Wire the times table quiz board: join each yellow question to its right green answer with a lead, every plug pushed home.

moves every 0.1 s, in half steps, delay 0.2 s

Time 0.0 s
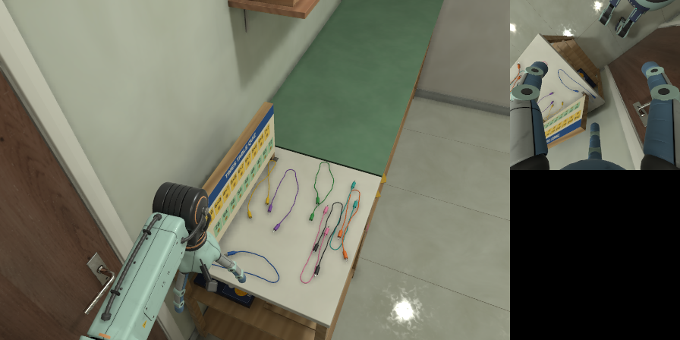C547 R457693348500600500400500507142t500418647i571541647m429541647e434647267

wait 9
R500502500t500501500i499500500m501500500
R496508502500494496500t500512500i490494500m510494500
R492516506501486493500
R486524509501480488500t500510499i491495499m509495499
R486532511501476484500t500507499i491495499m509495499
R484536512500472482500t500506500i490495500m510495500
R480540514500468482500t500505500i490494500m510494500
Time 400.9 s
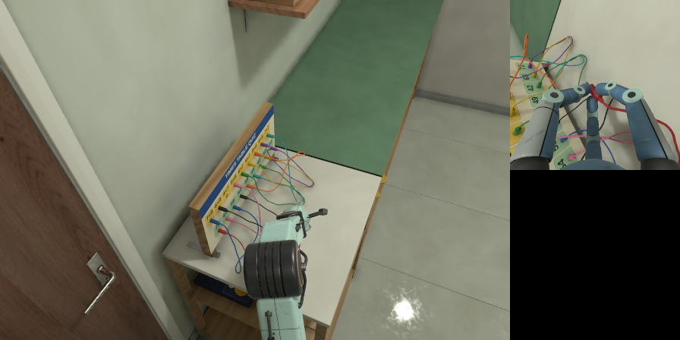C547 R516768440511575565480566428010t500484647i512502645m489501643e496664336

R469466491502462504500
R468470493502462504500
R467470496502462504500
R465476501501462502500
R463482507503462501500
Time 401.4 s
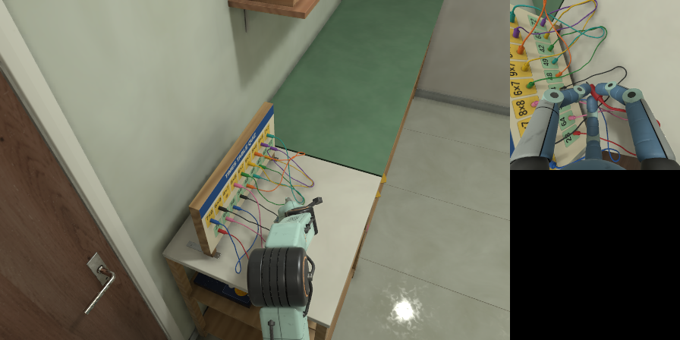C547 R506759437485574565504567426010t500484647i512502645m489501643e498660330

R465486510504462503500
R465486510504462503500
R464486513505462502500
R464488513505462502500
R464486513506462504500
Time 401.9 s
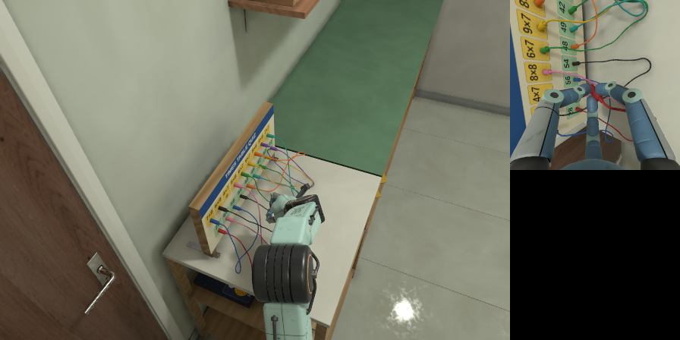C547 R496754439462572558530569434010t500484647i512502645m489501643e501661332

R464486513508462503500
R466486512507462501500
R465488510507462501500
R466488512510462502500
R464490513510464502500
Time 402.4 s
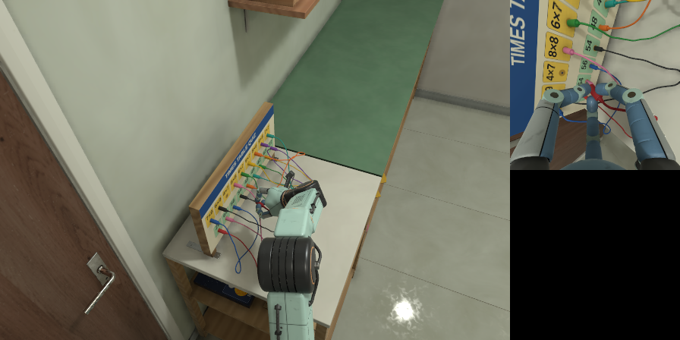C547 R485751442443569545550573452010t500484647i512502645m489501643e503666339

R455500517507472501500
R443510525505482502500
R450514524503490501500
R464514517
R482508509
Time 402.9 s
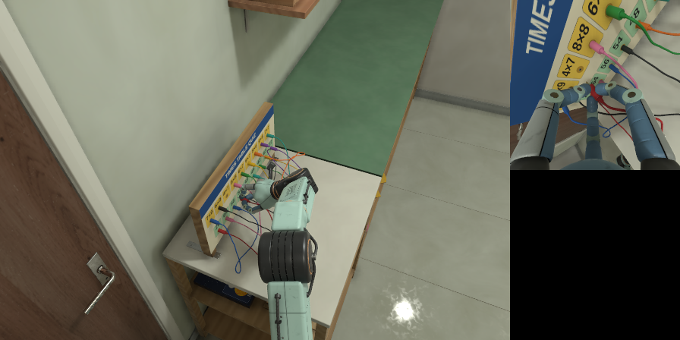C547 R472751446432565533559576471010t500484647i512502645m489501643e502673347

R493502503
hold
hold
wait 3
R493504503499500498500
R486506509498500496500
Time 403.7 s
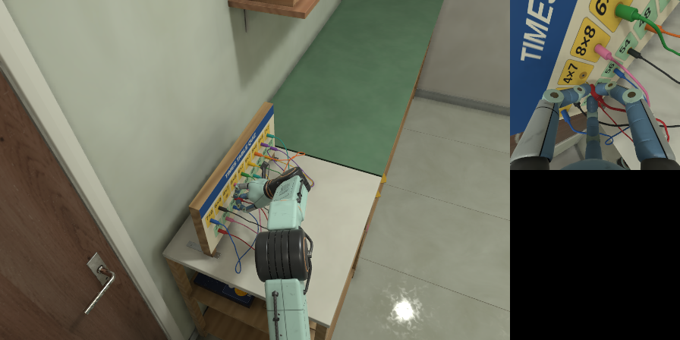C547 R469752448432565532559576472010t500484647i512502645m489501643e501676350

R485506510
R487502506499498498500
hold
R498500501
hold
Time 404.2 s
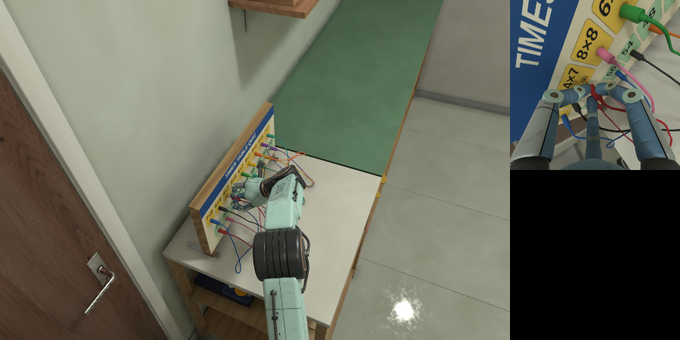C547 R466753450433567531561574471010t500484647i512502645m489501643e499677351

hold
R498500501
R496500502
R496500502
R496500502
R496500502
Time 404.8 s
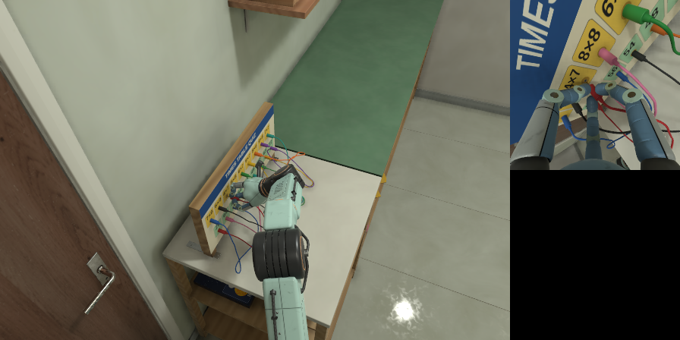C547 R465753450433567531561574472010t500484647i512502645m489501643e499677351

R496500502
R496500502
R496500502
R496500502
R496500502
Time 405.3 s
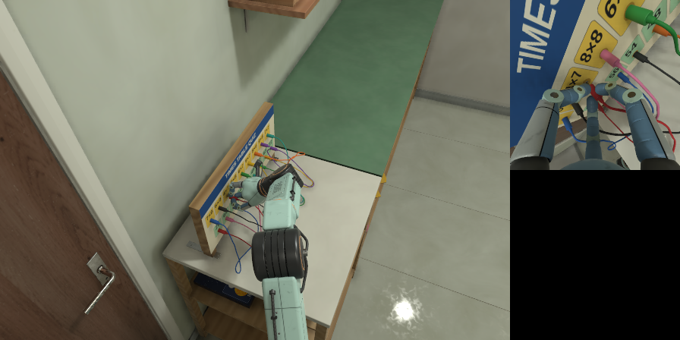C547 R464753450433567531561574472010t500484647i512502645m489501643e499678351

R496500502
hold
hold
R493500503
R489498505
R491500504
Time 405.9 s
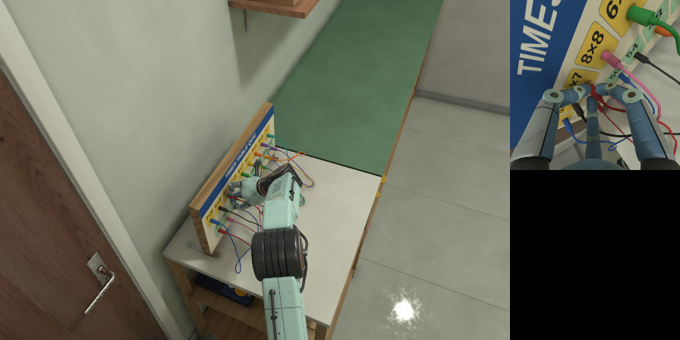C547 R464753451433567531561574472010t500485647i512502645m489501643e499678352

hold
R496500502
hold
Rt500495500i503503499m496503499
Ri507504499m493504499
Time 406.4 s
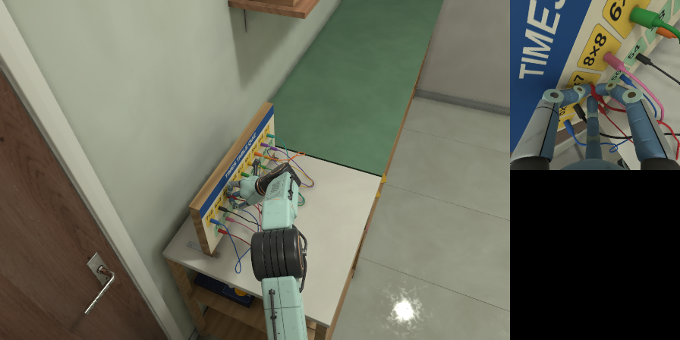C547 R463753451433567531561574471010t500485647i512503645m489501643e498678352

Rt500497500i508504499m493504499
Rt500497501i509504500m492504499
Rt500496502i503501501m494503500
Rt500494502i499500501m497501501
Rt500493503i497499501m500500501
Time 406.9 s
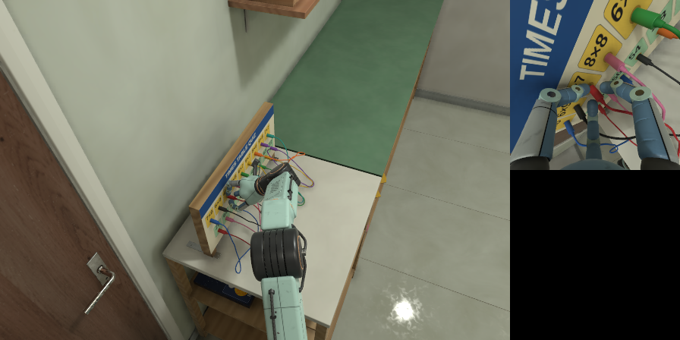C547 R462753451433567531561574472022t500483646i520507644m482506642e498678352

Rt500493503
Rt500492503
hold
Rt500492502
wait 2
R508500494501500502500t500492502
R519500489502500504500
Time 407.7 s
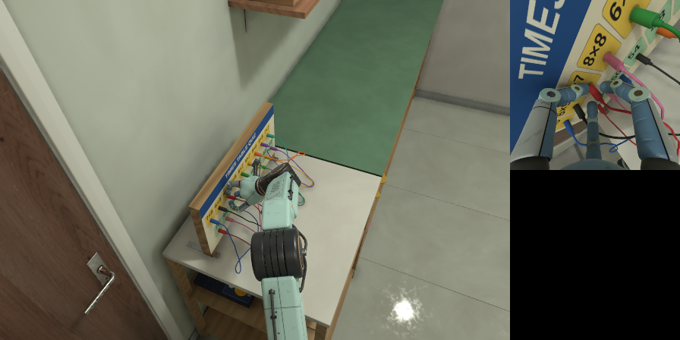C547 R463753451433567531561574471024t500481646i518507645m480507643e498678352

R515498490t500496501
R507500497t500504500i499501501m502501502
Rt500506499i499502501m503502503
Rt500506499m503502503
Rt500503499i491498501m509498501
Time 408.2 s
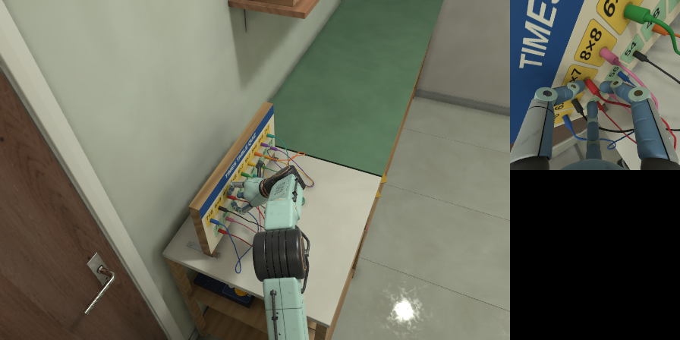C547 R465753450432566532560575472028t500475648i518507645m480507643e499677351

Ri488495497m511495498
Ri487494495m512494496
Ri488493494m512493495
Ri486492491m513494494
Ri485493491m513495494
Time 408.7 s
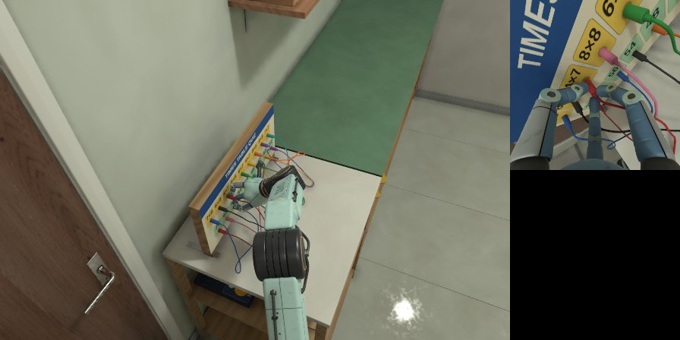C547 R465753450432566532560575472011t500481647i509505645m490505645e499677351

hold
Ri485495491
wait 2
R491498504
R482496509
R474496510
R469498513
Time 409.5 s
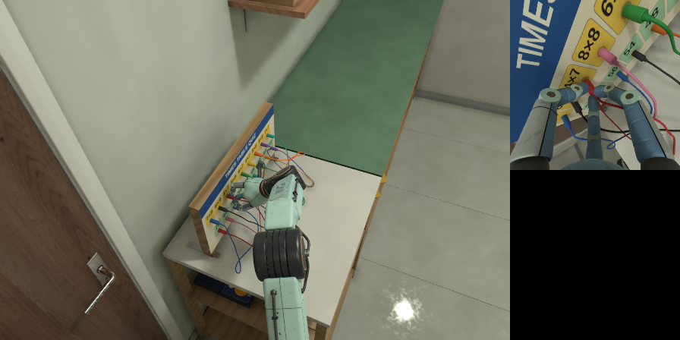C547 R465753450432566532560575472009t500481647i508503644m491503645e499677351

R465500515
R465500515
R466498512i489491493m510492495
hold
hold
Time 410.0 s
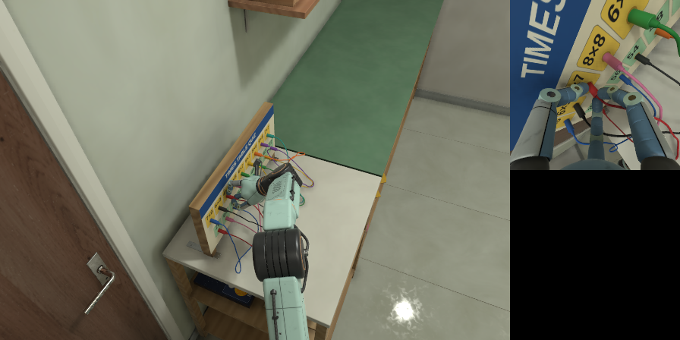C547 R463752451432567532560575471014t500481647i507510645m491511646e498678352

hold
R486504502t500497500i506499501m493497501
R498504496t500496500i513502502m488499501
R499504498i514502502m486499501
R499502498t500498500i514501502m489499501
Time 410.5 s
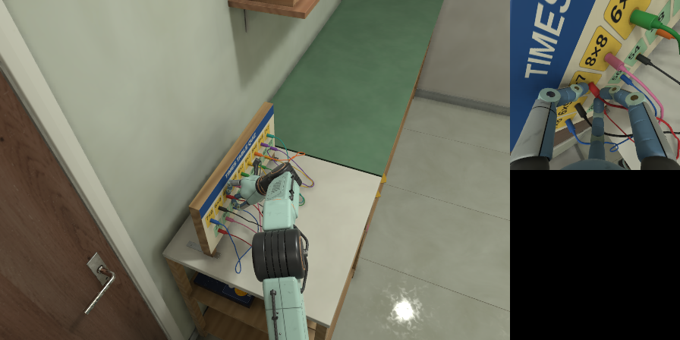C547 R463752451432567531560575472018t500480647i510512645m490512645e498678352

R502502499i506498501m498500500
R505500497t500498501i499498500m502500500
R518488491
R534476483i497499500
R554466474t500501500
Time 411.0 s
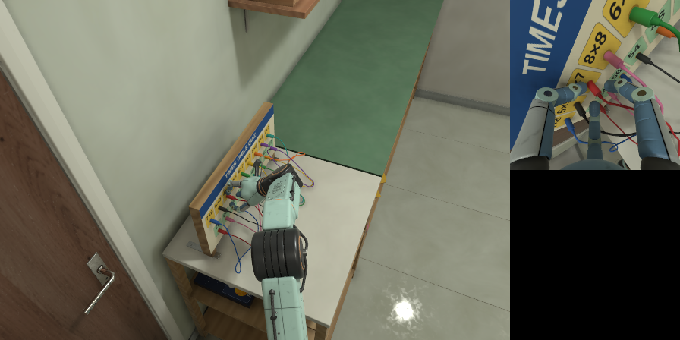C547 R464752450432566532560575472031t500478647i522511647m480511647e499678351

R570464466
R585474459i499500500
R592488456
R586496458
R572500465
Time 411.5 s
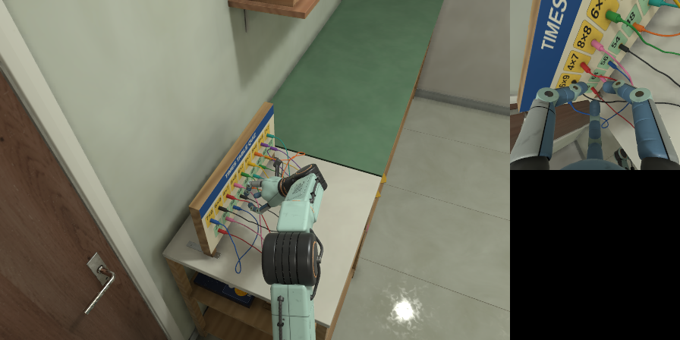C547 R482744442432566532560575472028t500478647i519511647m481511647e505671345

R552500475
R534500483
R516500492
R505500497
hold
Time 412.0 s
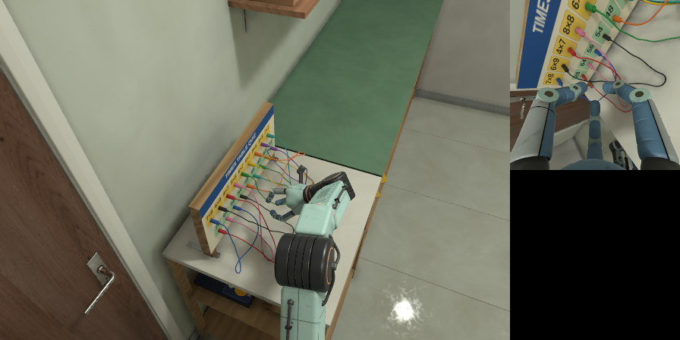C547 R497744435432566532559575472028t500478647i519511647m481511647e511668341

hold
hold
hold
hold
hold
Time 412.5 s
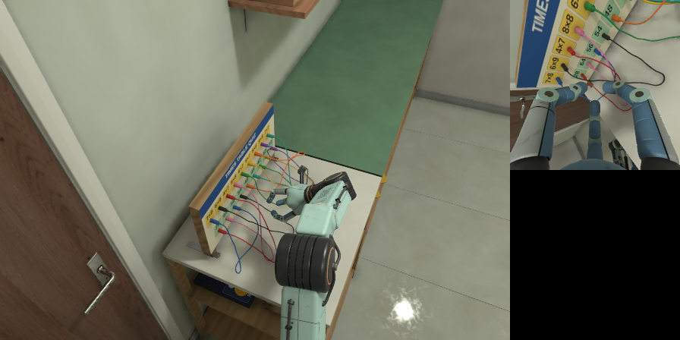C547 R497744434432566532560575472028t500478647i519511647m481511647e511667341

hold
hold
hold
hold
hold
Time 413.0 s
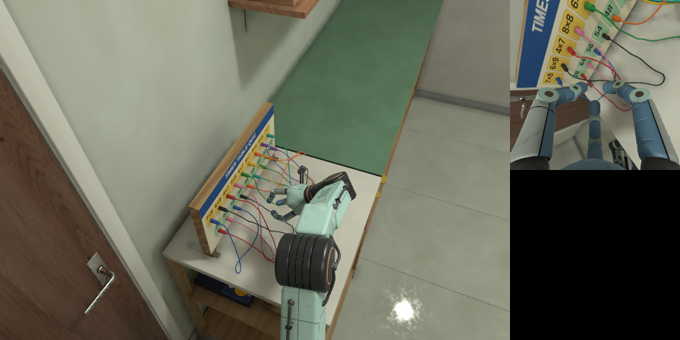C547 R497744434432566532560575472028t500478647i519511647m481511647e511668341

done
